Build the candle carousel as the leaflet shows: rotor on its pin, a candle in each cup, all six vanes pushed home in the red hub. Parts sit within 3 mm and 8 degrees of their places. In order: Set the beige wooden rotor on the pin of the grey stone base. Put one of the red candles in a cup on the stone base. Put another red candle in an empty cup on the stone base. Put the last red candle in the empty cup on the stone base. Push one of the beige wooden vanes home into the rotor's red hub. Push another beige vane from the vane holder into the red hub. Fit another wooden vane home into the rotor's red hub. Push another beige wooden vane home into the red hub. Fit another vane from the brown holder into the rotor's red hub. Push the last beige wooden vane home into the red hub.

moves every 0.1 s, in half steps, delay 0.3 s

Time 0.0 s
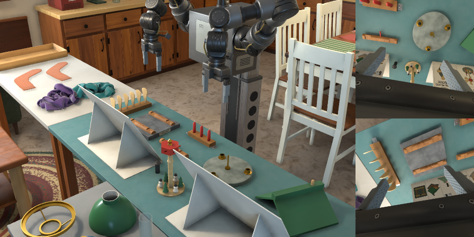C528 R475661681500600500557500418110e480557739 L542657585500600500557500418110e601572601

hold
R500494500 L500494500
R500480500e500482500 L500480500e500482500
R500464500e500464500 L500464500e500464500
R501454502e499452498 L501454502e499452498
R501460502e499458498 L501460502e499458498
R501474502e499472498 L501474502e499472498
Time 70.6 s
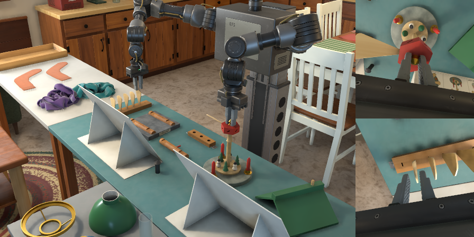C528 R453705719500600500423500436020e460606772 L556677567500600500565500424015e614588569

R500514500
hold
hold
R500498500500500500480
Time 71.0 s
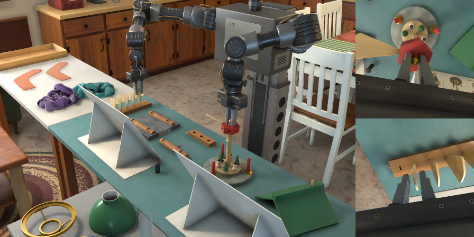C528 R453712718500600500422500437020e459612771 L556677567500600500565500424015e614588569

hold
hold
hold
hold
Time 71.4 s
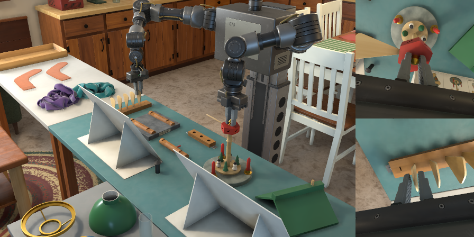C528 R453712718500600500422500437008e459613771 L556677567500600500565500424015e614588569

hold
R500484500 L500500500500502500500
R502464499 L500500500500504500500
R504440494498504494500 L500500500500508500500
R509426485495508487500 L502500499500512500500
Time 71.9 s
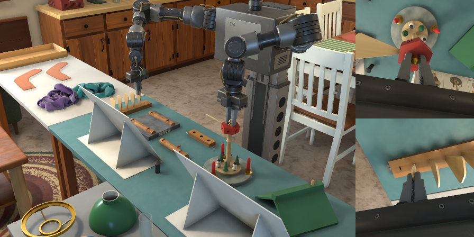C528 R453712718500600500422500437002e459613771 L556677567500600500565500424015e614588569

R519414468490512476500 L502500499500516500500
R533412448488516470500 L500500500500520500500
R546420427486518467500 L500500500500522500500e498488505
R558434414486520465500 L500500500500526500500
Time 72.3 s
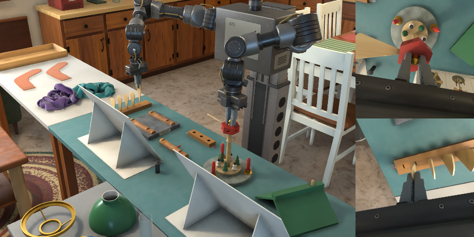C528 R454700717505600497420503440002e460609773 L556677567500600500560500420015e614588569

R564448403486520465500 L500500500500530500500
R567460399486518465500e492502460 L500500500500532500500
R568472397485518467500e493508457 L500500500500534500500
R569478394485518467500e491522463 L500500500500536500500
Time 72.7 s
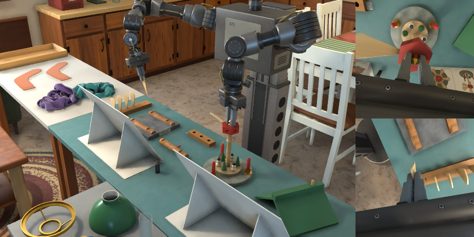C528 R463685702526596486415516449002e460604771 L556677567500600500547500412015e614587569

R573484393485520467500e490538461 L501500502500536500500
R571488393485520467500e493540457 L501500502502536499500
R571492393485520467500e495546457 L500500500500536500500
R571494393485518467500 L500500500500536500500
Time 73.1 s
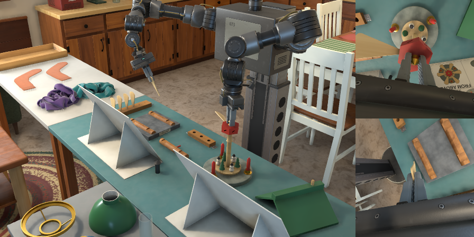C528 R476680682543586474415530458002e459605763 L556677567500600500525500403015e614586570

R571494393485518467500 L500500500500536500500
R571498393485518469500 L500500500500534500500e501506497
R568500392485518469500 L500500500500532500500
R568502392485520469500 L502500499500528500500e502510495
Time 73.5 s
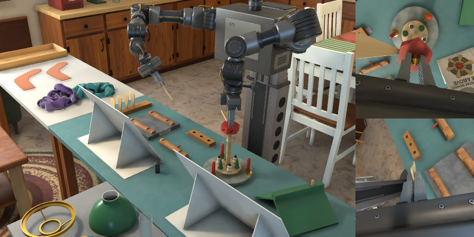C528 R490678662556573461418545464002e457614754 L556677567500600500501500400015e613585570

R568502392485520469500 L502500499500526500500
R568504397486518471500 L500500500500522500500
R565504396486518471500 L500500500500518500500
R567504395486520471500 L500500500500514500500
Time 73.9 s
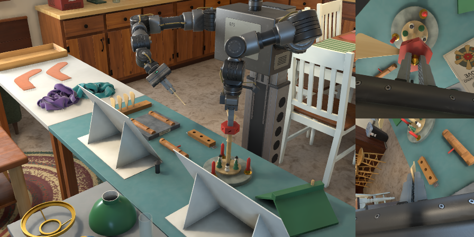C528 R503677641564556448425558469002e458626743 L556677567500600500480500402015e614586570

R567504395486520471500 L500500500500510500500
R567504395487518473500 L500500500500506500500
R567502395487518473500
R565500396489518472500e554566426
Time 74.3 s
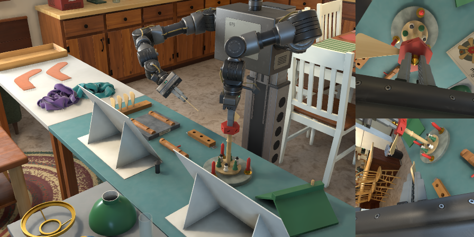C528 R516678622567539437434569472002e462640731 L556677567500600500469500405015e614586570

R563500405490516476500
R557498416491514482500
R543500437494510490500
R530504457 L501500502
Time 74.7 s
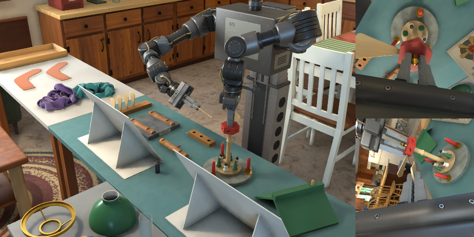C528 R529678602566521428445579473002e471654717 L556677567500600500467500406015e614586570

R515506479499502498500
hold
hold
hold
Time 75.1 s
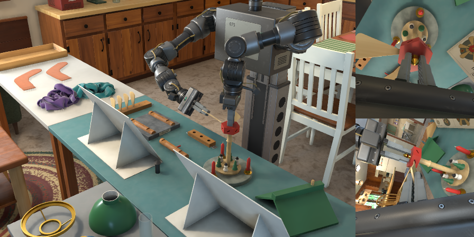C528 R537678590563514424448581472002e479660706 L556677567500600500467500406015e614586570

R503500497
R507502491
R510502487
R512502487
R511502485503496501500
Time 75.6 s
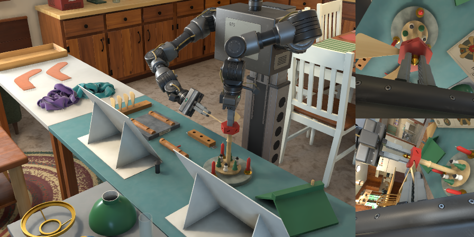C528 R537678590563514424449581472002e480660705 L556677567500600500467500406015e614586570

R510502483503494501500
R508500482503492503500
R507500484
R504500490501496502500
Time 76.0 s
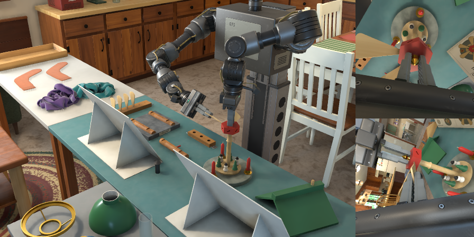C528 R539679587564514424449581472002e482660702 L556677567500600500467500406015e614586570

hold
R503500497
hold
hold
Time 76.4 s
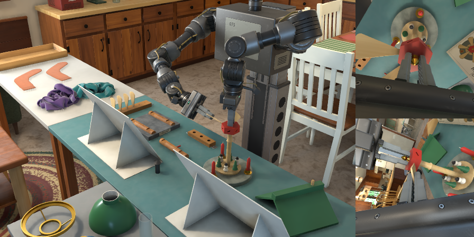C528 R540679585567516427449581471002e484658698 L556677567500600500467500405015e614586570

R503500497500500500518
hold
hold
hold
hold
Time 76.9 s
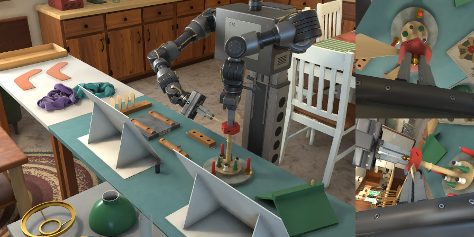C528 R540679585567516428449581471002e484657698 L556677567500600500467500405015e614586570

hold
R493498509
R482496520
R464492538
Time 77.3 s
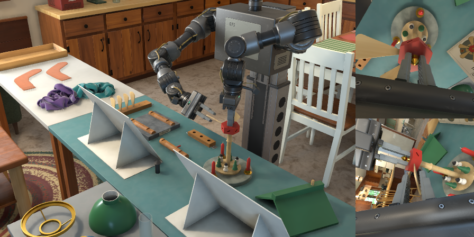C528 R541679584567516428449581471020e484657698 L556677567500600500467500406015e614586570

R446488559502498504500
R433490579505494511500
R427496592508488520500
R426502599511484528500
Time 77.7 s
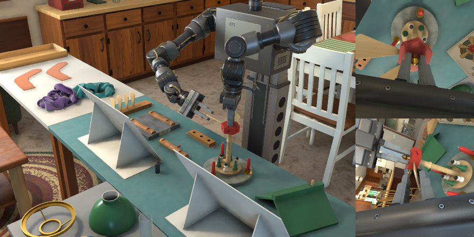C528 R538678587567516428449581471020e481657701 L556677567500600500467500406015e614586570

R427506601514482533500
R428510603514480535500
R426510606514478535500
R426510606514478535500
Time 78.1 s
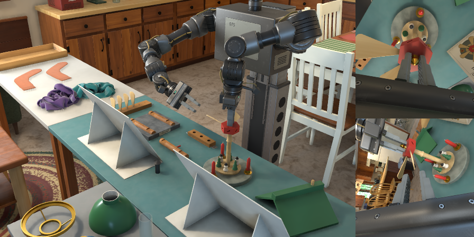C528 R524677604568527432442576472020e470649715 L556677567500600500467500406015e614586570

R425512606514480535500e472412553
R425512606514480535500
R425512606516480534500
R426512606516480534500
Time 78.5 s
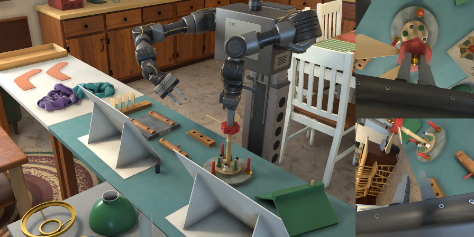C528 R510679624568548444429564470020e462634727 L556677567500600500467500406015e614586570

R425514606514480535500
R423516607514480535500
R423516607514480535500
R423516607516480534500
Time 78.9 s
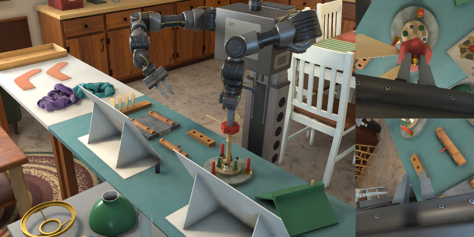C528 R496681644560568458420550466020e458619737 L556677567500600500467500406015e614586570

R421516608517480536500
R422516605514480535500
R422516605514480535500e507456534
R420518606514480535500
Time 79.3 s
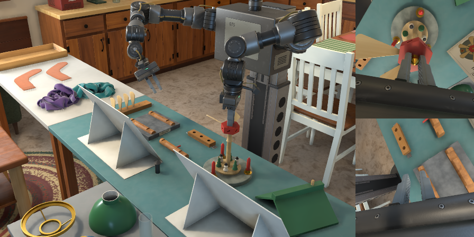C528 R481684665548583471415534459020e458609746 L556677567500600500467500406015e614586570

R420520606516480534500
R420524606516482534500
R421530603514482535500
R426538593514482533500
